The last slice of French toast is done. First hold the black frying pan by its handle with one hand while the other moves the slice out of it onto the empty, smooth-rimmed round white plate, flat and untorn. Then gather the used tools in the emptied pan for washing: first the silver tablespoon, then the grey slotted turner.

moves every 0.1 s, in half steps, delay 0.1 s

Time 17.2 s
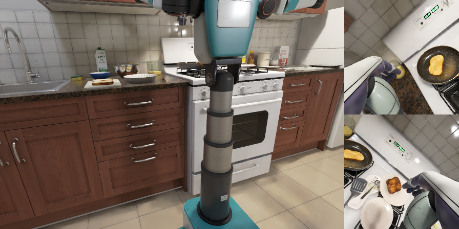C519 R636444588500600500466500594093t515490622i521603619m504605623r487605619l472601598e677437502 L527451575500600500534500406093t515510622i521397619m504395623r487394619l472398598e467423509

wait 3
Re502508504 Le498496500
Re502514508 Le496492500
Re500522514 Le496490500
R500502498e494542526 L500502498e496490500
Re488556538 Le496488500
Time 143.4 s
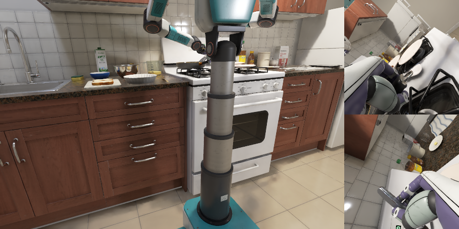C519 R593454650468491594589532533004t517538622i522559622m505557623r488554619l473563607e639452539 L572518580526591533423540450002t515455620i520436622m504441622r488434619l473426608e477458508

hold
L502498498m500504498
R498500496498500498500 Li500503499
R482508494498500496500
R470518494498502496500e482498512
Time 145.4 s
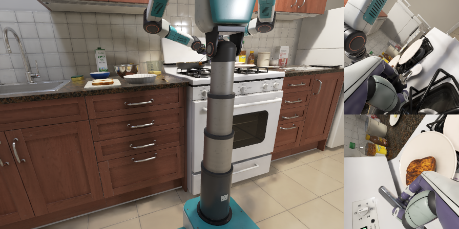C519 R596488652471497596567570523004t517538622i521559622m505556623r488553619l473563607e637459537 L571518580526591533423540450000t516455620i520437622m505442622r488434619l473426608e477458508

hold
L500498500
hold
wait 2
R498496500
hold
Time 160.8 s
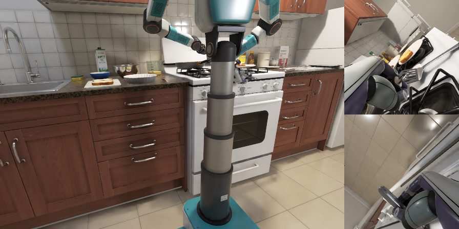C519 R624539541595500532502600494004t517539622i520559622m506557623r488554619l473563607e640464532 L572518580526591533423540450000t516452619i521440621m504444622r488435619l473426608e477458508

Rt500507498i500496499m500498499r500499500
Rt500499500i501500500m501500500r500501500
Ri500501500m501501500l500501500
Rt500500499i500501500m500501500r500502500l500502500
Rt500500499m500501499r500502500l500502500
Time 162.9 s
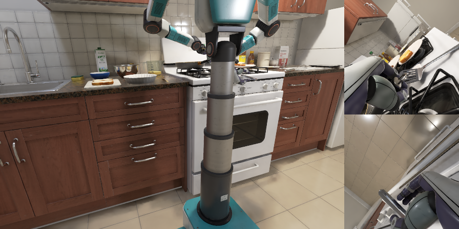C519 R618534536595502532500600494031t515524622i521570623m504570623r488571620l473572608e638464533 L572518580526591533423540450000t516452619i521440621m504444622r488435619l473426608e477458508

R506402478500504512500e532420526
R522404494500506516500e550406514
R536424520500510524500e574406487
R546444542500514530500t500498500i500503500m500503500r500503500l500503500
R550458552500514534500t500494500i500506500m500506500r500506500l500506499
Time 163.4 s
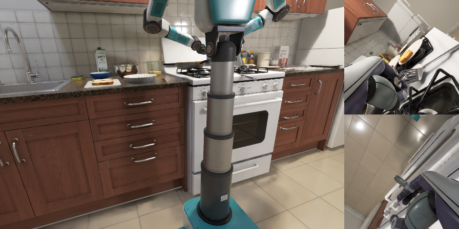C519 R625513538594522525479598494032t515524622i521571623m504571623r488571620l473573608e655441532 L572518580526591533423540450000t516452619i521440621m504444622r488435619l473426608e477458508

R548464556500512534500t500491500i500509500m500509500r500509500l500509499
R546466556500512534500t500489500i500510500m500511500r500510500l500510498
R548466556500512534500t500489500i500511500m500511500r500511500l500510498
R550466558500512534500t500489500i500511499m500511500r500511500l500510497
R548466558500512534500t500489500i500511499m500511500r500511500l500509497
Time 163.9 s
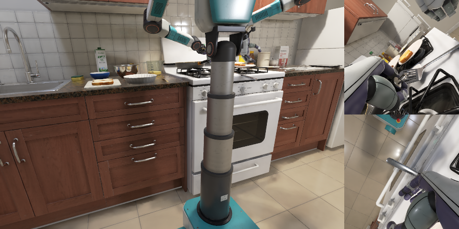C519 R636506552586549515451587497059t515511622i521585623m504585623r488585620l473586605e670429517 L572518580526591533423540450000t516452619i521440621m504444622r488435619l473426608e477458508

R544468558500512534500t500488500i500511498m500511500r500511500l500508497
R536474558500512534500t500488500i501510498m500511500r500511500l499508496
R522482562500512534500t500488500i501510497m500511500r500511499l499508496
R507490570502512534500m500508500r500506500l499506497 L500496498
R499496574500512534500
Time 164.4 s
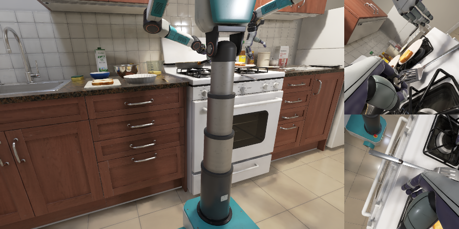C519 R644500568567574505425567503093t515493622i521601620m504602623r488602620l472599600e676423507 L571518579526591533423540450000t516452619i521440621m504444622r488435619l473426608e477458508

R495498574500512534500t500498500r500502500
R493500572500512534500 L500498500
R493500572500512534500
R493500572500512534500
R489502574502512532500e468508548
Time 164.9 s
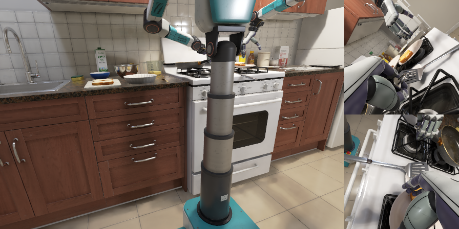C519 R642501589539592498409539513093t515490622i522603619m504604623r488605619l471601599e672425516 L572518580526591533423540450000t516452619i521440621m504444622r488435619l473426608e477458508

R477510578502510528500
R463516580500508522500
R449524570500504512500
R448526556
R456522542
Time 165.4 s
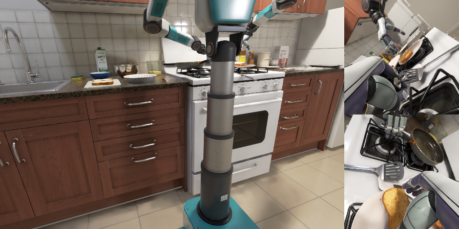C519 R631505609520598496404520519093t515490622i522603619m504604623r488605619l471601599e658430532 L572518580526591533423540450000t516452619i521440621m504444622r488435619l473426608e477458508

R468516528
R484508512
hold
hold
R498498502
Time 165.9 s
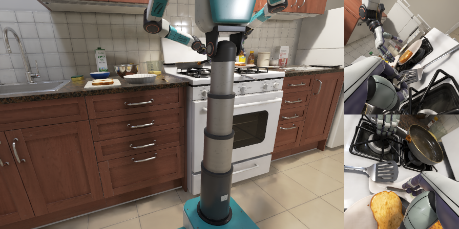C519 R626508613520598496404521519093t515490622i522603619m504604623r488605619l471601599e650434538 L572518579526591533423540450000t516452619i521440621m504444622r488435619l473426608e477458508

R496500502500500500500
R498498500
R502502498
R502512498
R500524498
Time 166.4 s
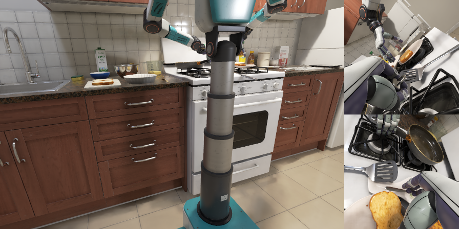C519 R626510614520598496404521519093t515490622i522603619m504604623r488605619l471601599e649435538 L571518580526591533423540450000t516452619i521440621m504444622r488435619l473426608e477458508

R502528498 L502498498
R502528498
R506524498
R514520496
R522510494
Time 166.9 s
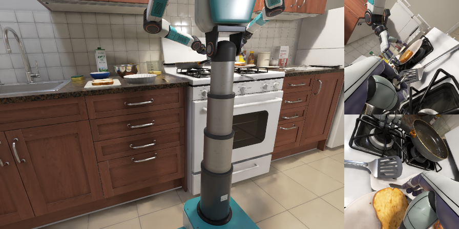C519 R627516614520598496404521519093t515490622i522603619m504604623r488605619l471601599e647438539 L572518580526591533423540450000t516452619i521440621m504444622r488435619l473426608e477458508

R526504492e506496498
R528500490
R530500492
R530502494
R528502494
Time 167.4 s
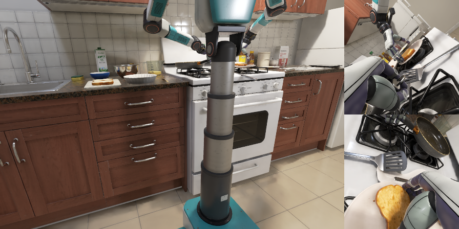C519 R634518612520598496404521519093t515490622i522603619m504604623r488605619l471601599e648438538 L572518580526591533423540450000t516452619i521440621m504444622r488435619l473426608e477458508

R528500492
R520496494
R498486498
R482474502
R476460504
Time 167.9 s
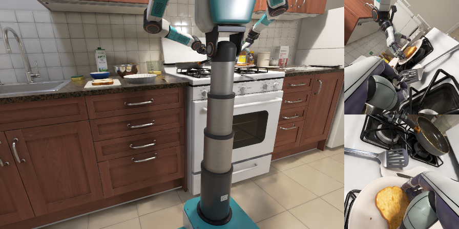C519 R638516612520598496404521519093t515490622i522603619m504605623r488605619l471601599e650438537 L572518580526591533423540450000t516452619i521440621m504444622r488435619l473426608e477458508

R480450504 L498498498
R484446502 Lt501496498
R486446502
R486452502
R490462502
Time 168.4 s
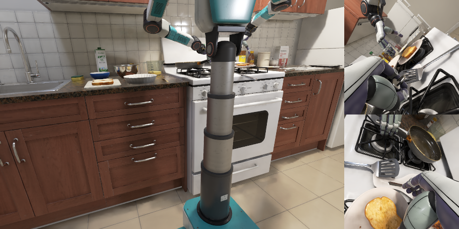C519 R633503613520598496404521519093t515490622i522603619m504605623r488605619l471601599e653432536 L572518580526591533423540450000t516452619i521440621m504445622r488435619l473426608e477458508

R496478500
L500496498
R500498498
R496500502
Re496494506 Lt500496498
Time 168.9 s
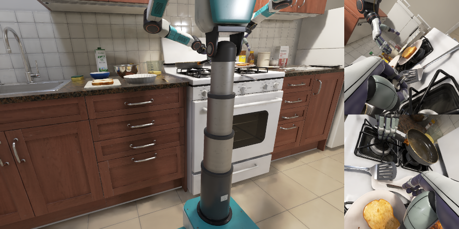C519 R632499612520598496404521519093t515490622i522603619m504605623r488605619l471601599e654430535 L572518580526591533423540450000t516452619i521440621m504445622r488435619l473426608e477458508

hold
Lm500501500
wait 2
L502498498
Ri499500500m500498500
Ri498500500m500483500r500490503l500498501
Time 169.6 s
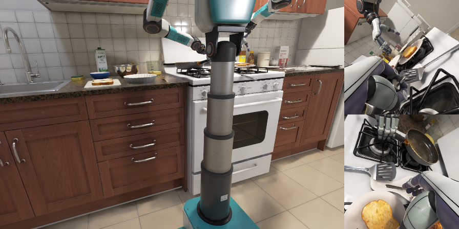C519 R632499613520598496404521519093t515490622i522603619m504605623r488605619l471601599e654429536 L571518580526591533423540450000t516452619i521440621m504444622r488435619l473426608e477458508

Ri496500500m500458492r500466500l502479507 L500498498
Ri495500499m501441472r502439482l506450500
Rm502453468r503440460l509441480
Rm502476477r506465464l509454467
Rm501493491r503488478l507480474
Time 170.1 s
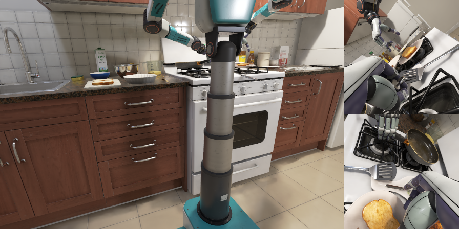C519 R632499613520598496404521519068t515490622i516603619m505542597r491538596l477544593e654429536 L572518580526591533423540450000t516452619i521440621m504444622r488435619l473426608e477458508

Rm501496493r500496490l503495489
Rt500501500i500499500m500497494r500497493l502498494
R498498502500510500500t500504500i500496501 Lt500498500i500501500
R496496506500522500500t500508500i500494502 Lt500501500i500499500m500499500
R492494506500530500500t500510500i500492503r500500499 Lr500499500l500499500
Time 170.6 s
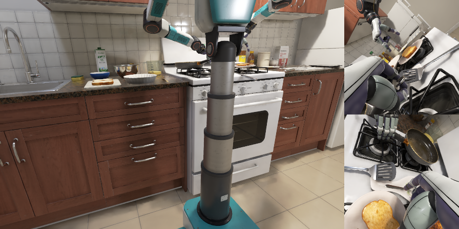C519 R631499613520598495405521524061t515492622i516601619m506536587r491531579l482532571e654429535 L572518580526591533423540450000t516452620i521439621m504444622r488435619l473426608e477458508

R490494506500534500500t500510499i499491502 Li500499500m500499500
R488494506500538500500t500510495i499493501 Lt500500499i500499500m500499500r500498500l500498500
R490496508500538500500t500511489i500492495 Lt500501499i500498500m500498499r500497500l500497500
R488496508500538500500t500510487i500491489 Lt500507500i500493501m500493500r500494500l500494499
R488494508500538500500t501509489i501490484 Lt499518502i500487502m500488500r500491500l500492498
